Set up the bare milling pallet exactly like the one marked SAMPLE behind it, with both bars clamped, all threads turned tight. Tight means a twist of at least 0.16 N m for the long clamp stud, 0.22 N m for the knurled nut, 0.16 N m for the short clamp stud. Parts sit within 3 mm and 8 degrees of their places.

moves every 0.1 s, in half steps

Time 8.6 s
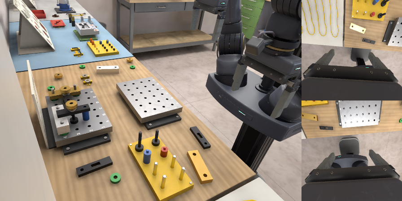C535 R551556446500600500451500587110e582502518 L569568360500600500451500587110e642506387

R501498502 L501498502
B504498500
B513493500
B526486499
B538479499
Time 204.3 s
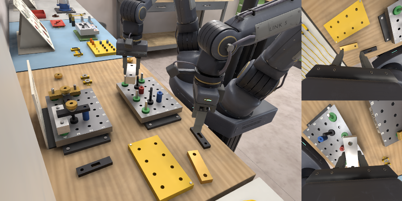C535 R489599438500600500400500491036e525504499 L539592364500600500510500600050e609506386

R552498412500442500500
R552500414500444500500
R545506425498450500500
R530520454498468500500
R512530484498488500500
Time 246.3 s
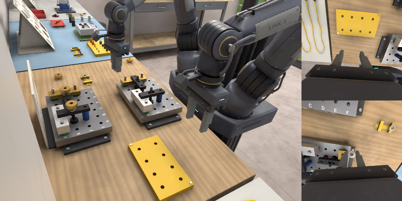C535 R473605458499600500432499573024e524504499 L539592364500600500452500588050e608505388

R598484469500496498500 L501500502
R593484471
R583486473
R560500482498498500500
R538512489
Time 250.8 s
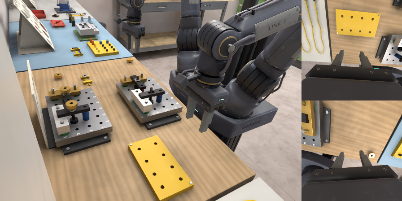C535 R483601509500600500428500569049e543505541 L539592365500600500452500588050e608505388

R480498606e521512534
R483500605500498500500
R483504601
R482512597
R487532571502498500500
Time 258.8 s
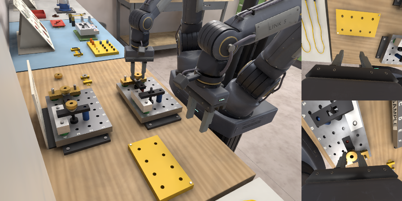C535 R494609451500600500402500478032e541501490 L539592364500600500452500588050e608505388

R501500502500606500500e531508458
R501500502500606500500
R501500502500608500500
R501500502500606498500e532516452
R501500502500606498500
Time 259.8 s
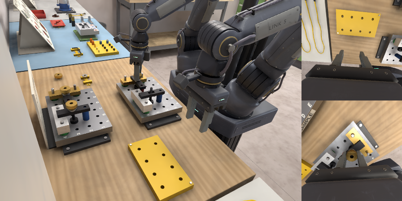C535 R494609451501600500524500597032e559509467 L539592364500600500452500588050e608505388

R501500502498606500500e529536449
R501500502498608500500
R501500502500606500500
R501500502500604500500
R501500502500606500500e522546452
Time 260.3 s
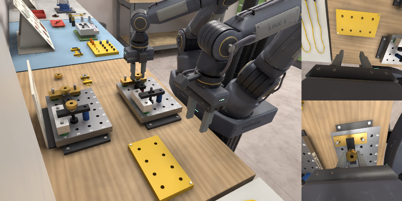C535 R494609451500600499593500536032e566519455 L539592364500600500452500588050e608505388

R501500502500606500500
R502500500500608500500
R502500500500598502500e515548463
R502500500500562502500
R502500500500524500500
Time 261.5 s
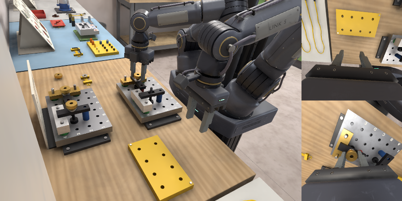C535 R494609451500600499588500452042e570531445 L539592364500600500452500588050e608505388

hold
R500498502500492500500
R500498502500454500500
R501500502500412500500e488462530
R501500502498392500500
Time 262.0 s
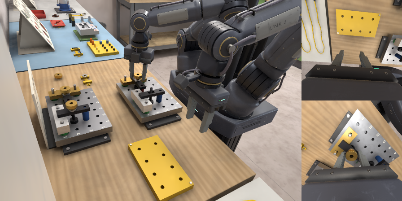C535 R494609451500600500598500482042e569527448 L539592364500600500452500588050e608505388

R501500504498388500500
R499498504500388500500e478454546
R501498502500384502500
R501498502500388502500
R501500502500386500500e472460549
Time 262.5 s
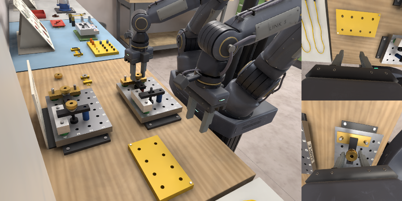C535 R494609451500600499566500575042e563514461 L539592364500600500452500588050e608505388

R500500502500388500500
R500498502500386500500
R501498502500386500500e465470551
R501498502500388500500
R501500502500388500500
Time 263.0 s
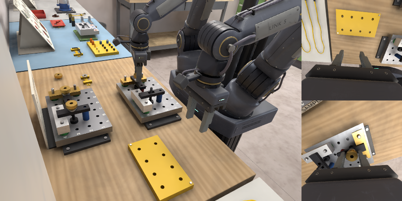C535 R494609451501600500471500596042e554506474 L539592364500600500452500588050e608505388

R500500502500386500500e463482549
R500500502500386502500
R501498502500386500500
R501498502500388500500e465490541
R501498502500386500500
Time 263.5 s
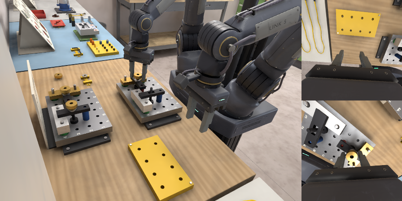C535 R494609451500600500403500524042e544502487 L539592364500600500452500588050e608505388

R501500502500388500500
R501500502498390500500e470496532
R501498502498388500500
R501498502500388500500
R501500502500388500500
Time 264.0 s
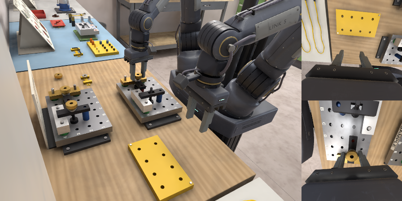C535 R494609451500600500429500429042e536501496 L539592364500600500452500588050e608505388

R500500500500394500500e479502519
R501498502500432500500
R501498502500474500500
hold
R502500500500500500460
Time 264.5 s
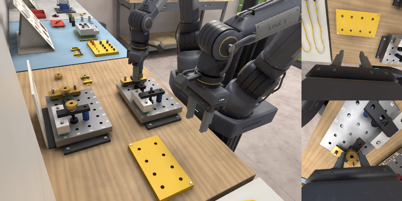C535 R494609451500600500472500404042e533501499 L539592364500600500452500588050e608505388

R502498500500500500460
R502498500500500500460
R501498502500500500461
hold
hold
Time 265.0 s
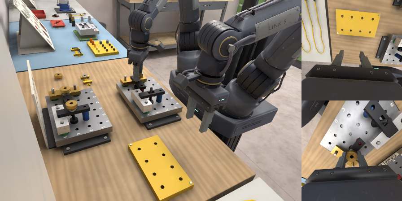C535 R494609451500600500473500404033e533501498 L539592364500600500452500588050e608505388

R500500502500508500500
R500500502500544500500
R501500502500584502500
R501500502500604502500e527498476
R500500502500608500500
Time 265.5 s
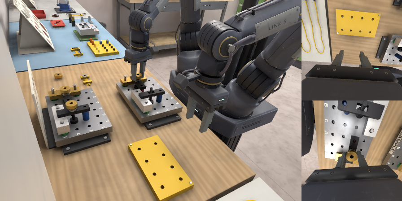C535 R494609451500600500423500436033e536501496 L539592364500600500452500588050e608505388

R501500502500608500500
R501500502500606500500e530502468
R501500502500608500500
R501500502500610500500
R501500502500610500500e535506459
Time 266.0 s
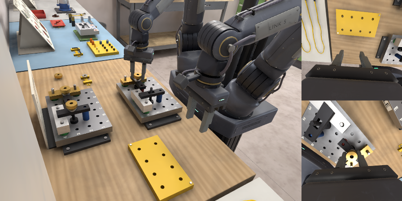C535 R494609451500600500404500528033e543502488 L539592364500600500452500588050e608505388

R501500502500610500500
R501500502502608500500
R501500502502606500500e537516451
R501500502500610500500
R501500502500608500500e538524446
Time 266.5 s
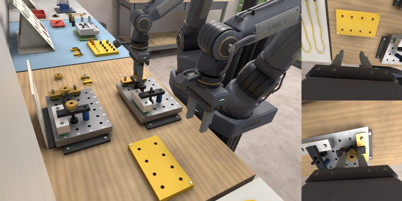C535 R494609451500600500469500595033e553505476 L539592364500600500452500588050e608505388

R501500502500610500500
R501500502502610500500
R501500502500610500500
R501500502500608500500e532538444
R501500502502608500500
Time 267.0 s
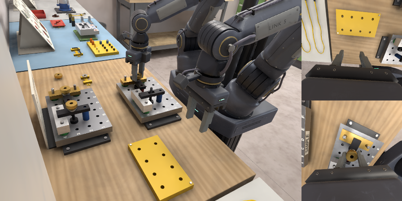C535 R494609451500600500563500578033e562513463 L539592364500600500452500588050e608505388

R501500502502606500500
R501500502500606500500
R501500502500608500500e521550449
R501500502500610500500
R501500502500608500500
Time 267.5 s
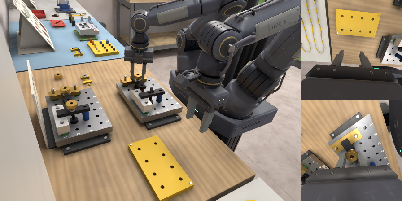C535 R494609451500600500600500502033e568524450 L539592364500600500452500588050e608505388

R501500502500610500500e513552456
R501500502500608500500
R501500502500610500500
R501500502500602500500
R500500500500566500500e501534478
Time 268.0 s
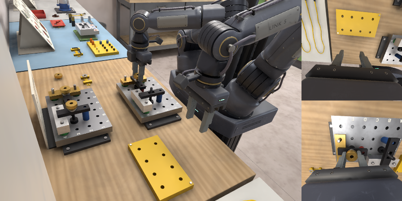C535 R494609451500600500553500415033e571537440 L539592364500600500452500588050e608505388

R502500500500526500500
hold
hold
R501500502500498498510
R501500502500498500509
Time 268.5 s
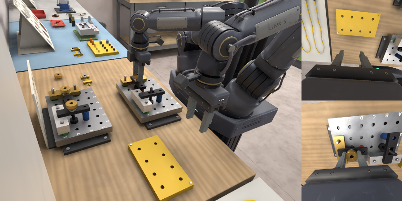C535 R494609451500600500549500413033e571539439 L539592364500600500452500588050e608505388

hold
hold
hold
R500498502
R500498502500492500500
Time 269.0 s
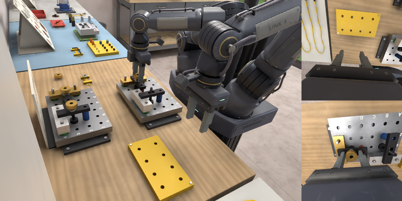C535 R494609451500600500549500413042e571539439 L539592364500600500452500588050e608505388

R500498502500456500500
R501500502500418500500
R501498502500396500500e492456531
R501498504500392500500
R499498504500392500500
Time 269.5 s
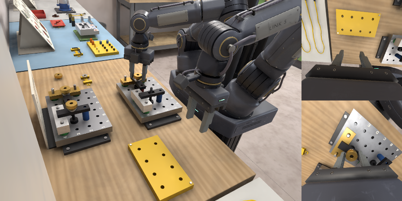C535 R494609451500600500596500473042e569530445 L539592364500600500452500588050e608505388

R501500502500392500500e484452539
R501500502500390500500
R501498502500392500500
R500498502500392500500e478458546
R500498502500392500500
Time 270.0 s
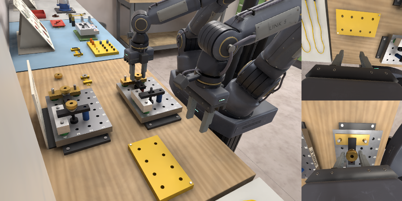C535 R494609451500600500576500565042e565517457 L539592364500600500452500588050e608505388

R501500502500392500500
R501498502500392500500e469462550
R501498504500392500500
R501498502500392500500e468470548
R501500502500392500500
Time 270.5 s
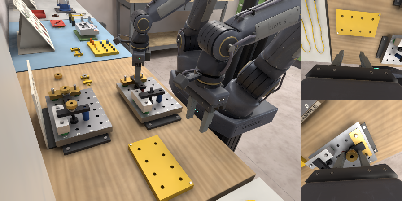C535 R494609451500600500488500599042e557508470 L539592364500600500452500588050e608505388

R501500502500392500500
R501498502500392500500e461480548
R501498502500392500500
R500498502500394500500
R500498502500392500500e463492540
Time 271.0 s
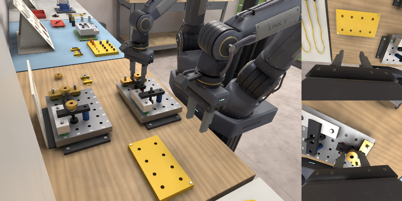C535 R494609451500600500411500546042e547502483 L539592364500600500452500588050e608505388

R501498502500394500500
R501500502500390500500
R501500502500394500500e470496532
R501498502500392500500
R501498502500394500500
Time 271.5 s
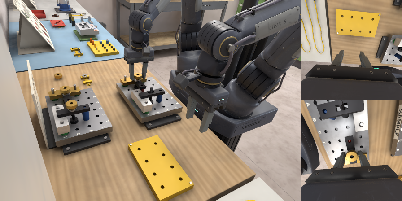C535 R494609451500600500413500451042e538501493 L539592364500600500452500588050e608505388

R501498502500392500500e473500524
R501500502500392500500
R501500502500398500500
R500500502500436500500
hold
